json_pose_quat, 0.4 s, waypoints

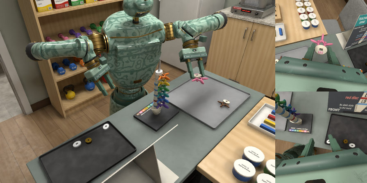R 482 -282 975, 38 33 -86, 64 -77 -1, 48. L 621 88 1035, 71 -14 -69, -19 -98 0, 39. Base. Camera 1227 -463 1503, -75 32 -58, 40 91 -1
{"right": {"position": [0.482, -0.282, 0.975], "rotation": [0.093, -0.908, -0.328, -0.243], "gripper": 0.048}, "left": {"position": [0.621, 0.088, 1.035], "rotation": [0.039, 0.915, -0.086, 0.393], "gripper": 0.039}, "base": [0.000, 0.000, 0.000]}

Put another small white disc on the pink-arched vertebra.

{"right": {"position": [0.508, -0.392, 0.883], "rotation": [0.073, -0.926, -0.228, -0.294]}, "left": {"position": [0.556, 0.006, 1.120], "rotation": [-0.054, 0.917, 0.141, 0.369], "gripper": 0.029}}
